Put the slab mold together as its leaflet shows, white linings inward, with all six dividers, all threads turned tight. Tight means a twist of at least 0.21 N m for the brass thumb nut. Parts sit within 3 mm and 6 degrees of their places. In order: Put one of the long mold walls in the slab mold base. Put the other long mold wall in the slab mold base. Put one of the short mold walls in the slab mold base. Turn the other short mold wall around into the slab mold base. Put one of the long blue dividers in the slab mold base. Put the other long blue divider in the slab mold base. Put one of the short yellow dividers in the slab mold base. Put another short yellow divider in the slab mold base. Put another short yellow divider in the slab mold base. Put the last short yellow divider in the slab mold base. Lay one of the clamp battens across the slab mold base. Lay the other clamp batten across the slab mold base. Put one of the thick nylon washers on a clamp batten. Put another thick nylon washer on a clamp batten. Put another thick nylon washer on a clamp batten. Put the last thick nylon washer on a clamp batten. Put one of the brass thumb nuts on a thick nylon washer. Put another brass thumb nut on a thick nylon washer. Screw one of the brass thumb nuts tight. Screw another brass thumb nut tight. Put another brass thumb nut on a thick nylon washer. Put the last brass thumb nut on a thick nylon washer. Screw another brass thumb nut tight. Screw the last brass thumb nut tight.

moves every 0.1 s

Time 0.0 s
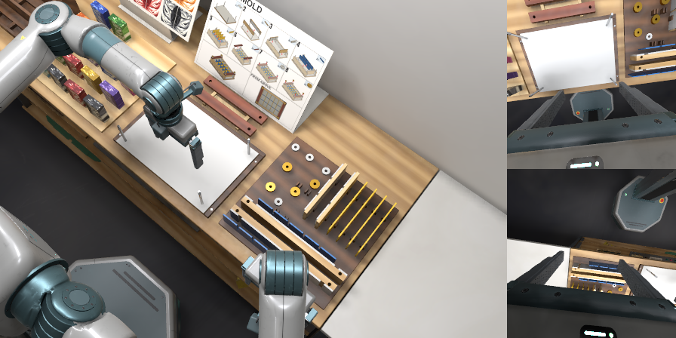C566 R510766294500600500423500564128e499733218 L451789394500600500577500436128e382731444

R498499500 L498499500
B501501506
B505502521
B509504539
B512506552
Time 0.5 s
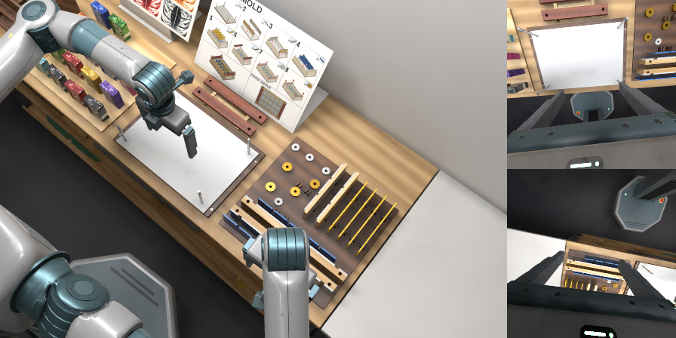C566 R512766308500600500419500558128e504734229 L444789403500600501581501442128e375731448

B513507556
B512506551
B508504536
B504502517
hold
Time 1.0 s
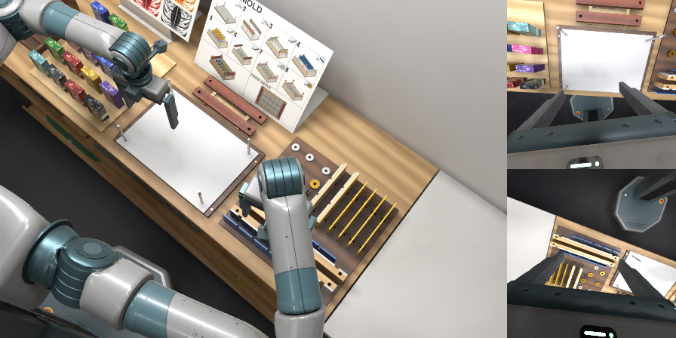C566 R510765335500600499412500547128e515733256 L431789420500600500588500453128e355731455

hold
hold
hold
hold
hold
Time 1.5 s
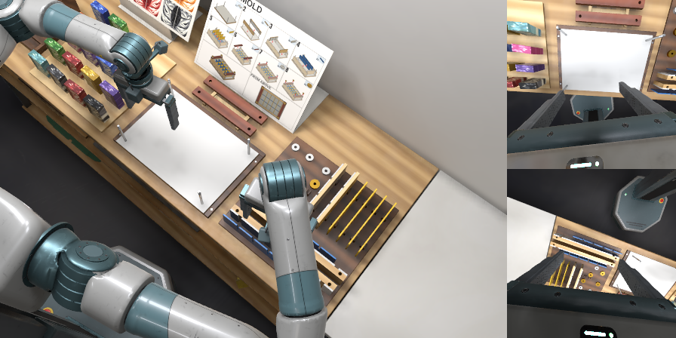C566 R511766334500600500412500547128e515734257 L432789420500600500588500453128e355731455

hold
hold
hold
hold
hold
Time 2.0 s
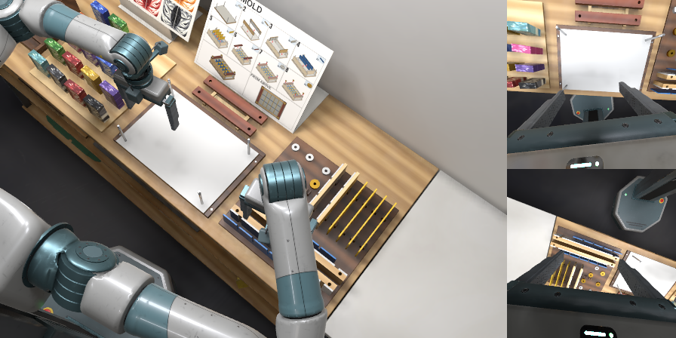C566 R511766333500600500412500547128e515733257 L432789419500600500588500453128e355731455

R499504500500507500500 L491499506500498500500
R501509501500515500460 L482498513500496500500
R502518502500527500460 L469498524500492500500
R503524504500537499460 L458498533500489500500
R504529505500544499460 L450498541500486500500
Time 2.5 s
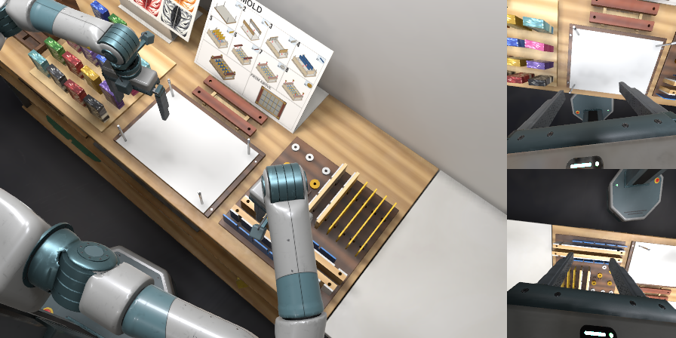C566 R512772334500600499430500571069e514731254 L423789427500600500592500461128e346731458

R505532506500547499460 L447498543500485500500
R506532506501548500475 L446498544500485500500
R506533505501548500500 L445498544500486500500
R507533505501549500500 L445498544500486500500
R506532505501549500500 L445498545500485500500
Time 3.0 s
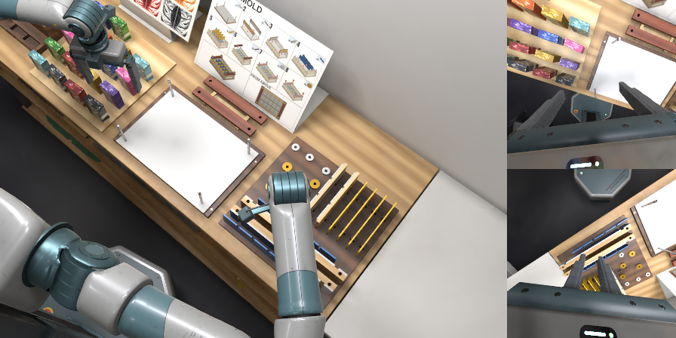C566 R515784337499600500483500599029e513727252 L403788444500600500598500479128e321732464

R506532505500549499500 L445498545500485501500
R506532505500548499500 L445498545500485501500
R506532506500547499500 L445498545500485501500e446498496
R505531505500543500500e504514506 L445498545500485500500
R503528503500534500500 L445498545500485500500
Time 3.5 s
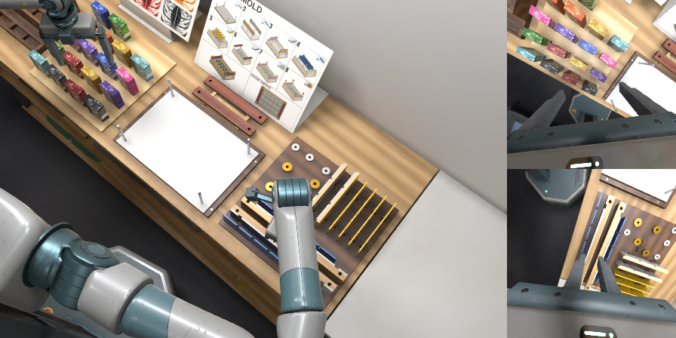C566 R517798339500600500547501588029e514731254 L382788462500600500600500499128e297733463

R502524502501522499500 L446498544500485500500
R500517501501512499500 L447499543501486500500
L451500539501487501500
L463504530501490501500
R499499499500500500500 L475509519
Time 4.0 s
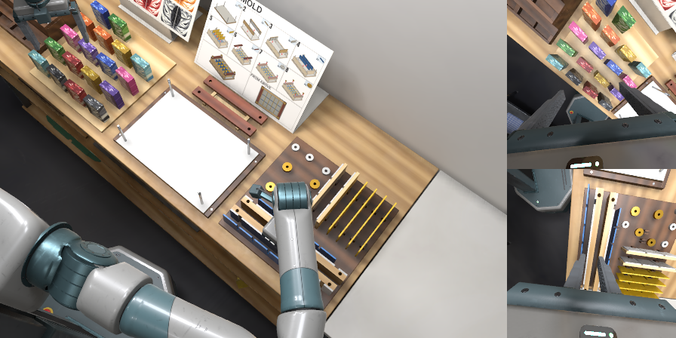C566 R518804340500600500564500576029e514732255 L361788480500600500598500519128e280733459

R499499499 L487509509500497500500
hold
hold
L499500500
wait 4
R498498499 L498498499
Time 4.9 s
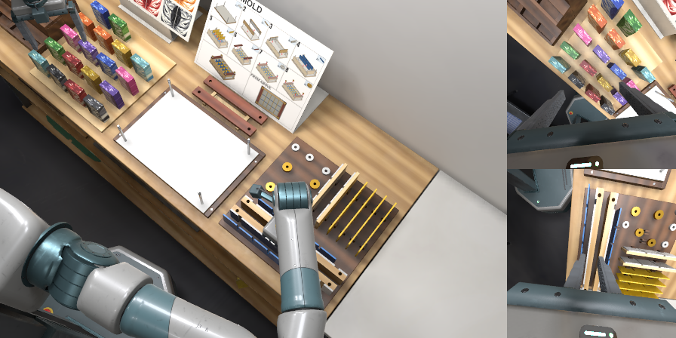C566 R518804340500600500564500577029e514732255 L359790481500600500598500521128e278735459

hold
hold
hold
hold
R499507499
R499516498
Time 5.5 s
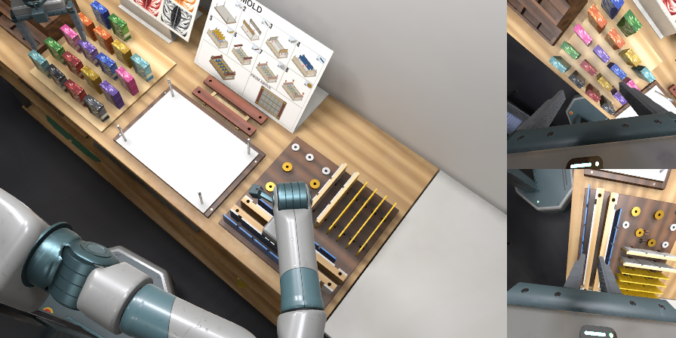C566 R518805340500600500564500577029e514732255 L359790481500600500598500521128e277734459

R499531498
R499541498
R499546498
R499545499
R499540499
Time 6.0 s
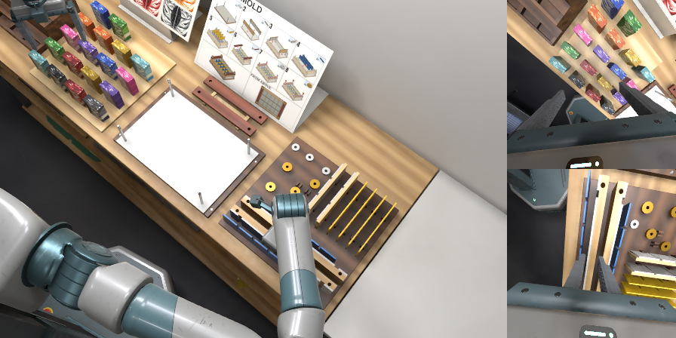C566 R518822340500600500564500577029e515736256 L359790481500600500598500521128e277734459

R499535499
R499528499
R499521499
R499512500
hold
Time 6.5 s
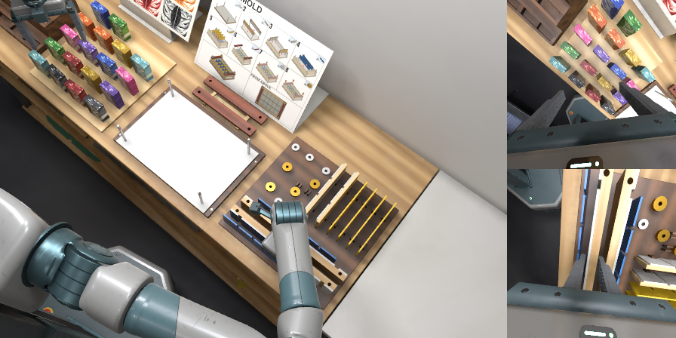C566 R518832340500600500564500577029e515741257 L359790481500600500598500521128e277734459

R499501499
hold
hold
hold
R499499499500500499471
hold
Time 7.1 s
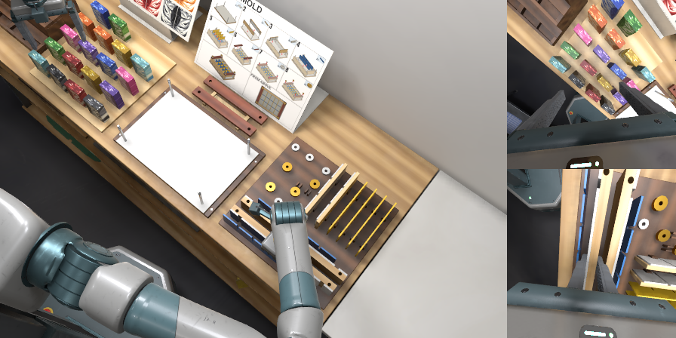C566 R518832340500600500564500577021e515741257 L359790481500600500598500521128e277734459

R499499499
R499499499500500500500
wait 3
R499488499
R499476500
R498456503
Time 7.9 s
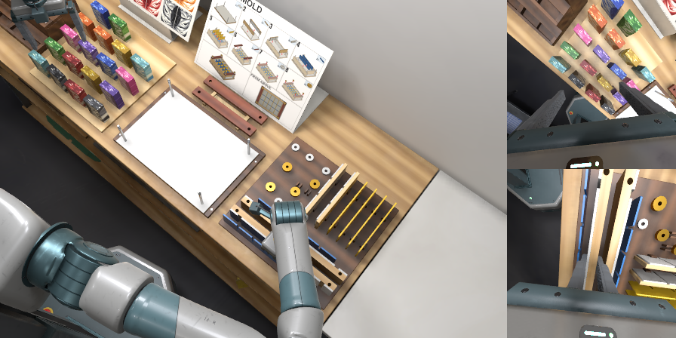C566 R518830339500600500564500577021e515740257 L359790481500600500598500521128e277735459

R494443508
R487442522
R479449536e511549535
R472464550e513574559
R469476559e513573575
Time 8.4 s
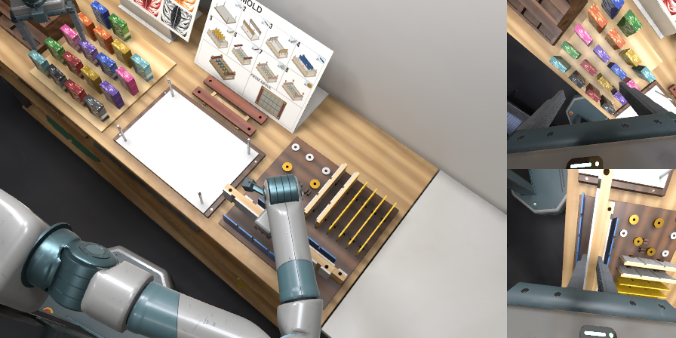C566 R513810349500600500564500577021e517748264 L359790481500600500598500521128e277735459

R466483564e511557585
R464486565500500500500e510532584
R464485565e508510583
R464485565e506495579
R464486564e504485575
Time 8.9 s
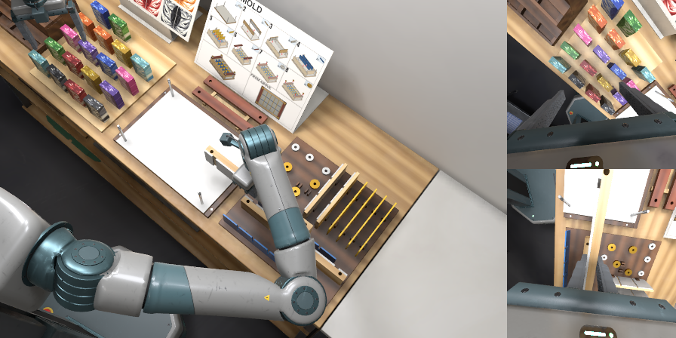C566 R500804375500600499565500576021e521762297 L359790481500600500598500521128e277734459

R464486564e501478573
R465487564e498471571
R465486564e494468570
R465486564e490464569
R466486563e485470568
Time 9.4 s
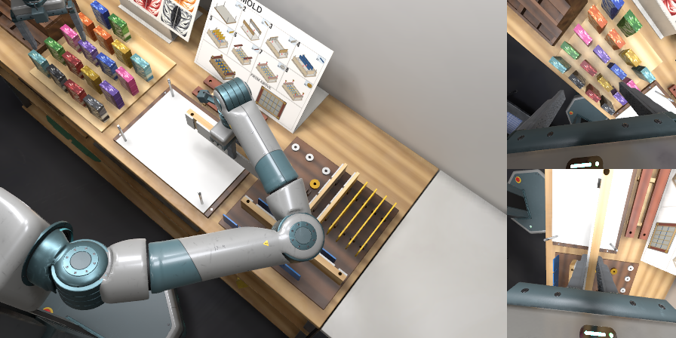C566 R486800401500600499564501577021e520751326 L359790481500600500598500521128e277734458

R466486563e479478569
R466487563e475479567
R465487564e471480566
R466488563e468482563
R468497557
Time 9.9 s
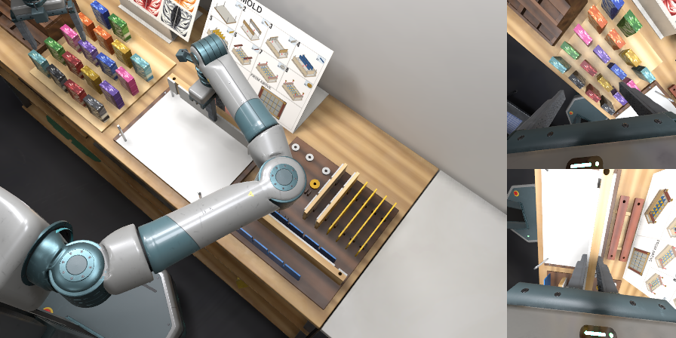C566 R472795427500600499564501576021e511742353 L359790481500600500598500521128e277734458

R473507549
R481517533
R490521518
R496517506
hold
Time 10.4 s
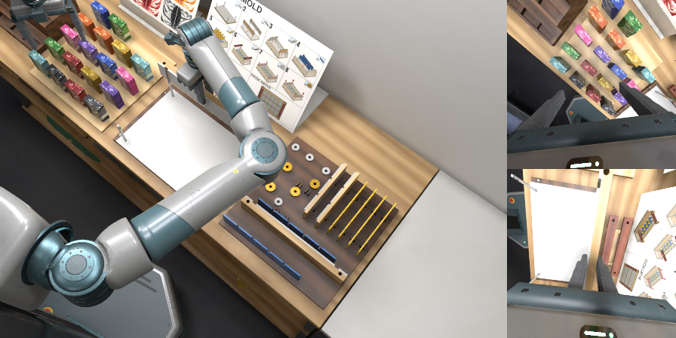C566 R465801441501600499564500577021e503744365 L358790482500600500598500521128e277734458

hold
hold
hold
hold
hold
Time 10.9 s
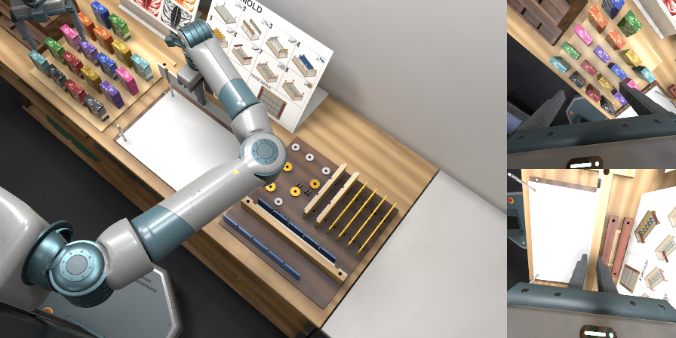C566 R465802441500600500564500577021e503744365 L358790482500600500598500521128e277734458

R501499498
hold
hold
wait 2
R500500499
R500503498
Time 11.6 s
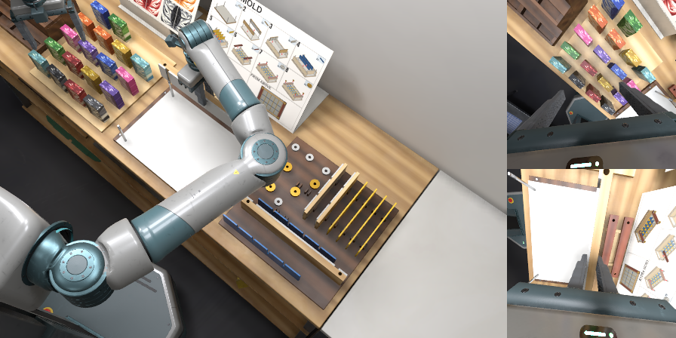C566 R465802441500600500564500577021e503744365 L359790482500600500598500521128e277734458

R500505498
R500506498
R500506499
R500506499
R500505499
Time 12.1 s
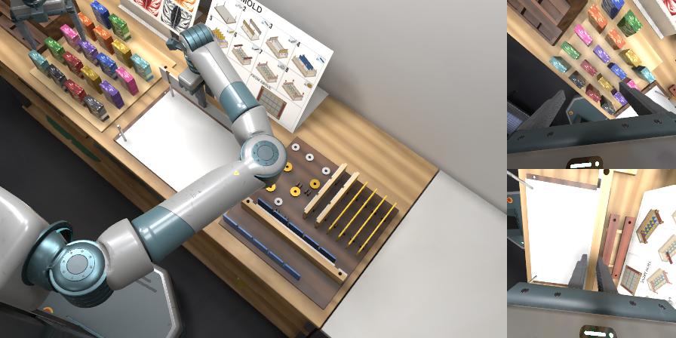C566 R465805441500600500564500577021e503746364 L359790481500600500598500521128e277734458

R500504498
R500503498
hold
R500500499
hold
hold
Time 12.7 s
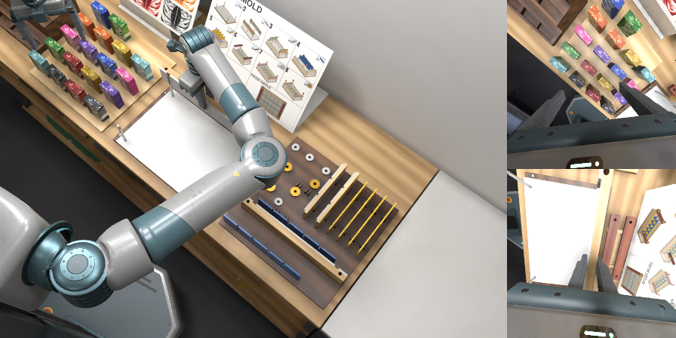C566 R465807441500600500564500577021e503747364 L359790482500600500598500521128e277734458

hold
R500507498
R500516498
R500527498
R500532499
R500535499
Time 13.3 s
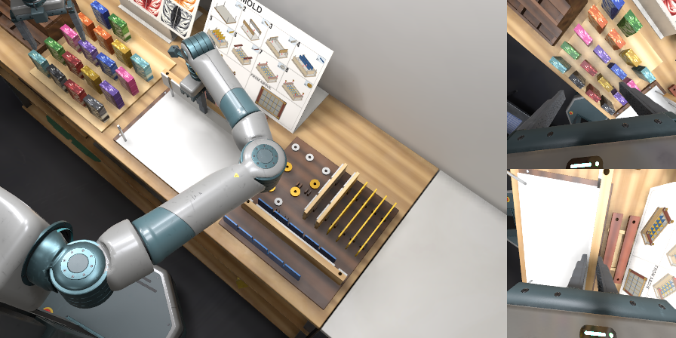C566 R465814441500600500564500577021e502751364 L359790481500600500598500521128e277734458

R500536499
R500531498 L500499498
R500525499
R500518499
R500513499
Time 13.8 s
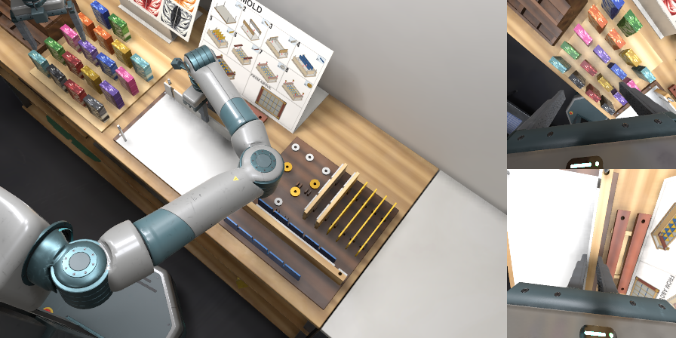C566 R465826441500600500564500577021e502758363 L359790481500600500598500521128e277734458

hold
hold
hold
R500500498500500500514
hold
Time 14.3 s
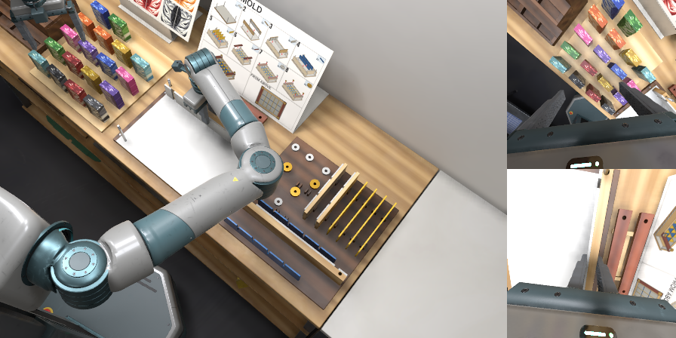C566 R465829441500600500564500577026e501759363 L359790481500600500598500521128e277734458

hold
hold
R500499499
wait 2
R500489499
R501478497
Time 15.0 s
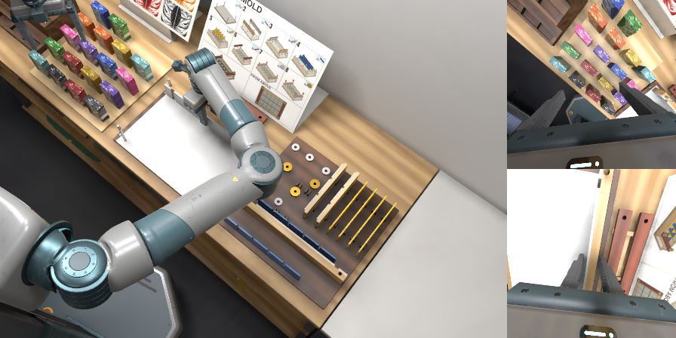C566 R465829441500600500564500577035e501759363 L359790481500600500598500521128e277735458

R507464488
R514458476500500500489
R524464461
R532474450
R537484441
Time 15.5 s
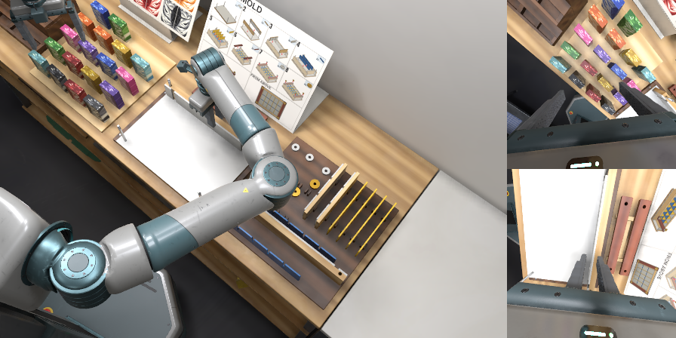C566 R473815429501600500564500577024e509752354 L358790481500600500598500521128e277734458

R539488439
R538489438
R538490438
R538490438
R538490438
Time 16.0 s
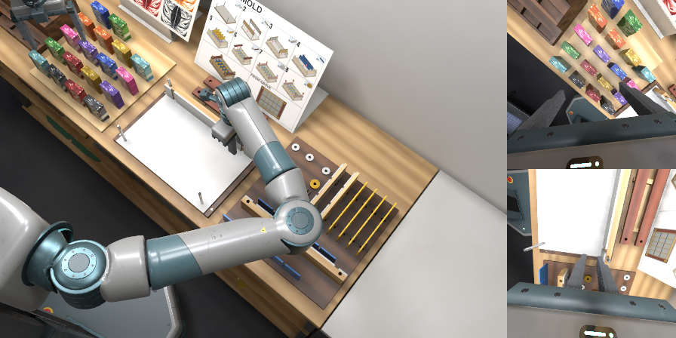C566 R487811407500600500564499577024e520749328 L359790481500600500598500521128e277735458

R538489438500500500500
R538489438e510487431
R538489438
R538489439
R537490439
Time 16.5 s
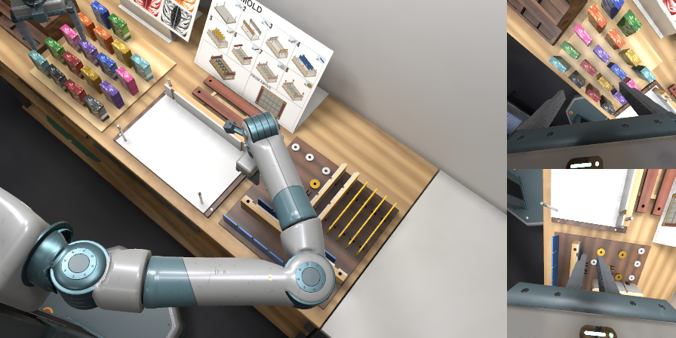C566 R504807380500600501564499577024e524744299 L359790481500600500598500521128e277734458

R538490439
R538490439
R538489439
R536489440
R533491445
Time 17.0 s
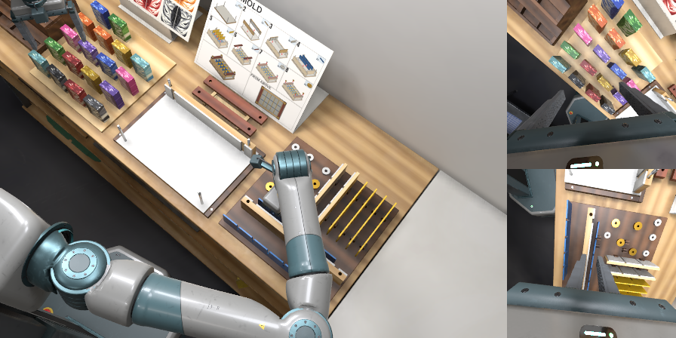C566 R518803358500600501564499577024e521740272 L359790481500600500598500521128e277734458

R525498457
R517505472
R509507485
hold
hold
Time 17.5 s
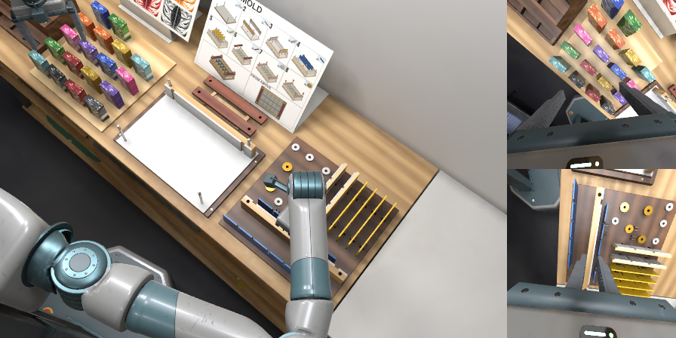C566 R526804346500600500564500577024e517738261 L359790481500600500598500521128e277734459

hold
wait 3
R497498500
hold
hold
hold
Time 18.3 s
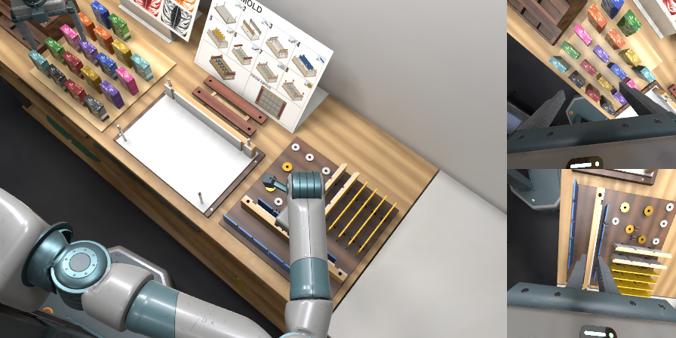C566 R525804346500600500564500577024e517738261 L359790481500600500598500521128e277734459

R499499500
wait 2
R499506500
R499514500
R499527500
R499537499
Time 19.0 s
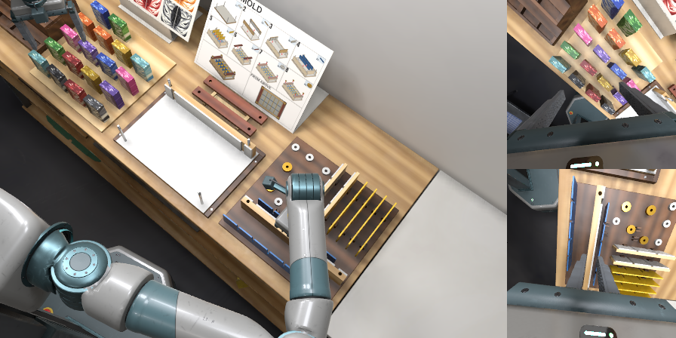C566 R526810347500600500564500577024e517738262 L359790481500600500598500521128e277734459

R499542499
R499540499
R499533500
R499524500
R499514500
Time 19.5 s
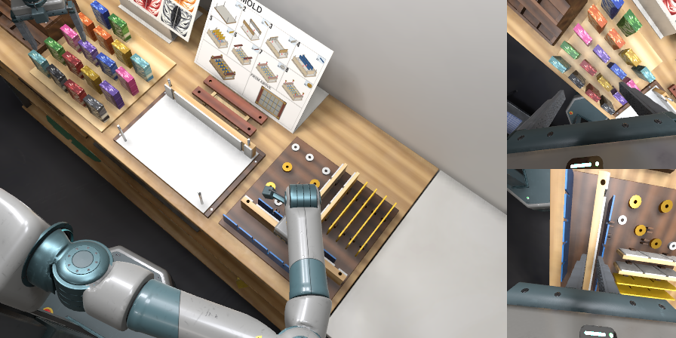C566 R526824347500600500564500577024e518741263 L359790481500600500598500521128e277734459

hold
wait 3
R499499499
R499500499
R499502499
R499504500
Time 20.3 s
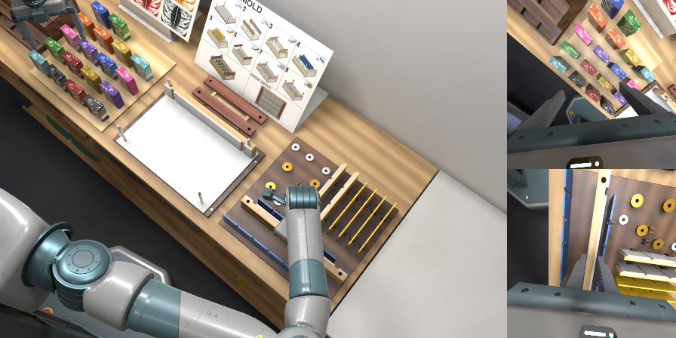C566 R526825347500600500564500577024e518741263 L359790481500600500598500521128e277734459

R499505500
R499506500
R499506499
R498507499
R498507499
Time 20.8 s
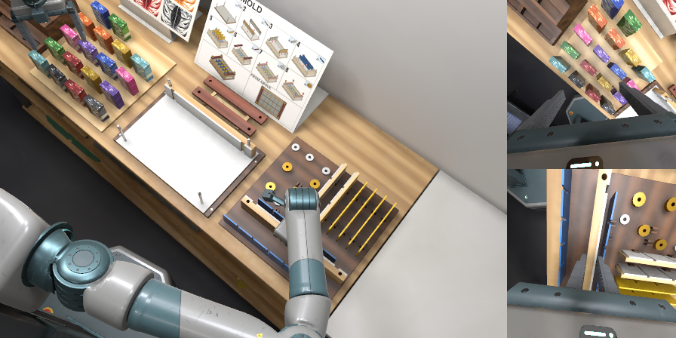C566 R526828347500600500564500577024e518742263 L359790481500600500598500521128e277734459

R498507500
R499507500
R499506499
R499505499
hold
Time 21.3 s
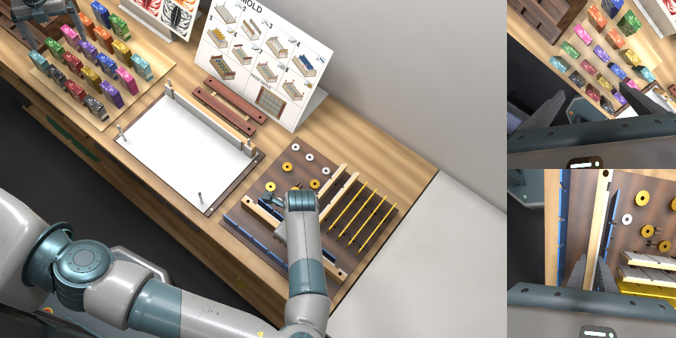C566 R525831347500600500564500577024e518743264 L359790481500600500598500521128e277734459

hold
hold
hold
R499499500500500500475
hold
hold
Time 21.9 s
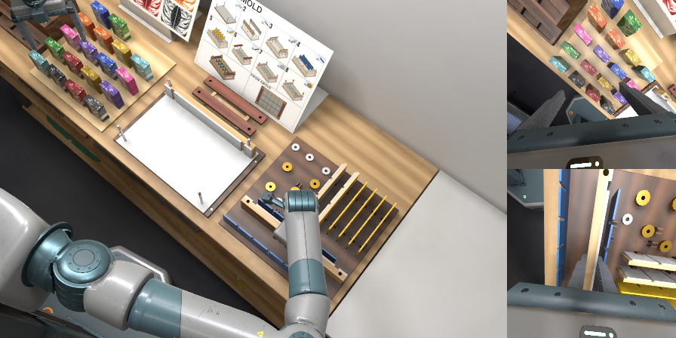C566 R525832347500600500564500577021e518743264 L359790481500600500598500521128e277734459

hold
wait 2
R499489499
R498478500
R492461504
R482451509
